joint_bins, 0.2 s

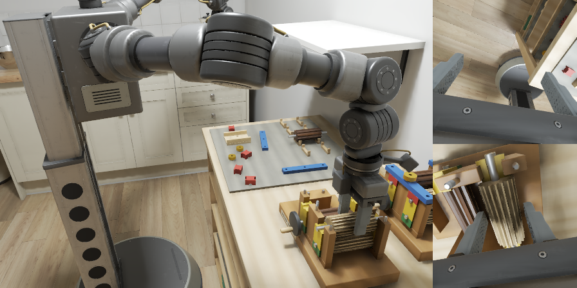R joints 110 64 -132 71 -70 15 -75, 475 -643 122, 0 0 -100, -16 -99 0, 52. L joints 118 34 -125 97 -70 21 149, 552 310 220, 0 0 -100, 0 -100 0, 110. Torso joints 741. Base. Camera 68 -1049 575, 27 85 -46, 95 -32 -5

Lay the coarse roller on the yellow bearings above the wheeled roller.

143 129 130 132 113 127 128 139 128 128 128 128 128 128 128 255 128 128 128 128
